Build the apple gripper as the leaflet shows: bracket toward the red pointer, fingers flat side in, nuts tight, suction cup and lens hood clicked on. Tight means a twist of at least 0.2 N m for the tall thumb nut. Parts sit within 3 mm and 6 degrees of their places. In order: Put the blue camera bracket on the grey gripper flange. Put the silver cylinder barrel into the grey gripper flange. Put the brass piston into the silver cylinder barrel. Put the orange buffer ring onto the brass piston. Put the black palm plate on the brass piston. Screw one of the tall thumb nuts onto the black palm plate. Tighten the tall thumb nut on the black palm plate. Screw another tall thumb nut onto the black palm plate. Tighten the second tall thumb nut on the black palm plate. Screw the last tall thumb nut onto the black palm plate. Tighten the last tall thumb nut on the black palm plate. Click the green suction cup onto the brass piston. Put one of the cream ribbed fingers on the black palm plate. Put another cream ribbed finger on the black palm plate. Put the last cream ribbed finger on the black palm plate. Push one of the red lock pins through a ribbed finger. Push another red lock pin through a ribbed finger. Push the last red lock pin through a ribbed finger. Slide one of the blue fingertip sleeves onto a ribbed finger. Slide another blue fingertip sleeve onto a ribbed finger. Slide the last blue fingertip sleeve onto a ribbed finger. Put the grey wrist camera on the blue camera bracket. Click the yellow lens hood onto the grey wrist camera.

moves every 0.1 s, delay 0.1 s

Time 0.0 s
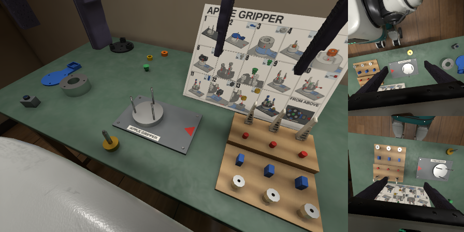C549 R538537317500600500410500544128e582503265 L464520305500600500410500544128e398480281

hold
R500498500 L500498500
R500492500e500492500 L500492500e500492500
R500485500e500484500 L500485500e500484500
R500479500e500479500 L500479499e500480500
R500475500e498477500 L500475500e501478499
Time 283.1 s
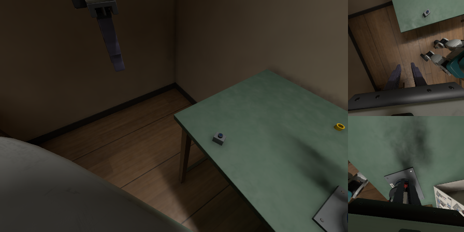C549 R625605284502593463600500506012e623528235 L463554342500600500545500411036e400515314

R500500500
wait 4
R500500499
hold
hold
hold
R500500493
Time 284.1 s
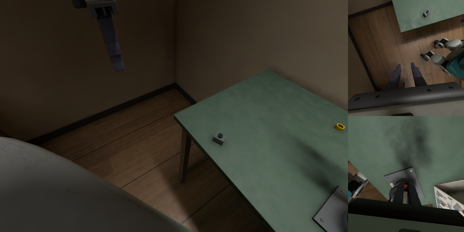C549 R625605283502593463600500506012e623528234 L463554342500600500545500411036e400515314

R501500486
R501500487500500501500
R501500492
R500500496
hold
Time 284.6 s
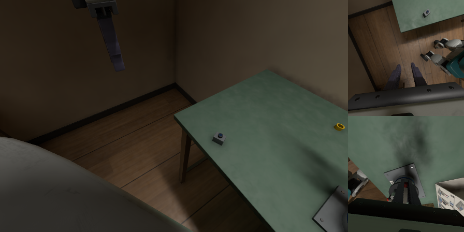C549 R625605278501593463600501506012e625528229 L463554342500600500545500411036e400515314

hold
hold
R500501498499500500534
hold
hold
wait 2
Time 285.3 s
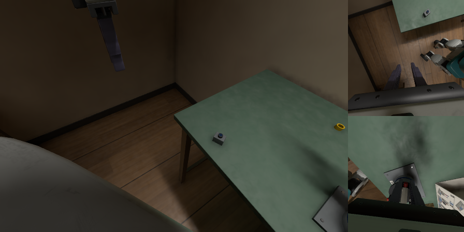C549 R625605278502593463600501507035e625528229 L463554342500600500545500411036e400515314

hold
R500494503e498494503
R500483507
R499475508501498500500
R499473506501494500500
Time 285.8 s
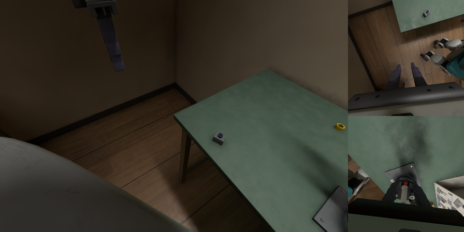C549 R625601280502593463600501507046e624526230 L463554342500600500545500411036e400515314

R499474504503487500500
R498478503506478501500
R497482502508471503500
R497483503508468504500
R496484503507468504500
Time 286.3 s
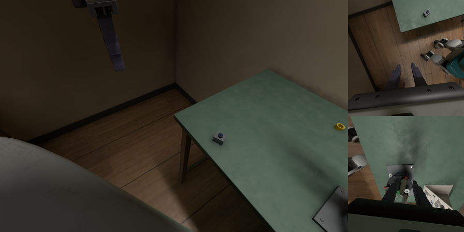C549 R624589282510596473592501538046e626520225 L463554342500600500545500411036e400515314

R495484504507468505500
R494485503506468506500e503495482
R494485502505468507500
R493485503504468508500
R493485502503468508500
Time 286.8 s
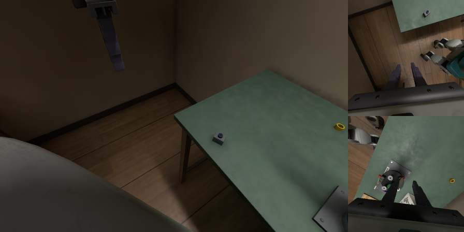C549 R621579283510599495547500588046e628519214 L463554342500600500545500411036e400515314

R494487501502472507500
R495490500501478506500
R496494500501486504500
hold
R500499500
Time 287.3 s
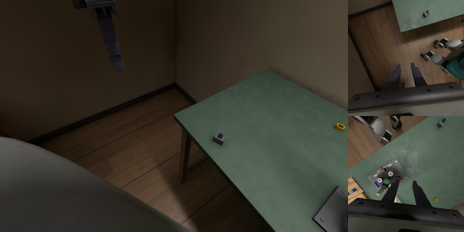C549 R618574284500600500508500600046e629519210 L463554342500600500545500411036e400515314

hold
hold
B500500497
B500500487
B500500472
L502500500 B500500459
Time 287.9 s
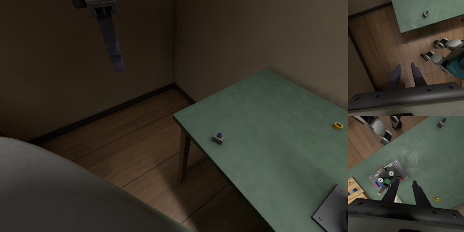C549 R618574284500600500508500600046e629519210 L463554342500600500545500411036e400515314

R501501499 B500500448
B500500439
R501500499 B500500432
B500500429
B500500429
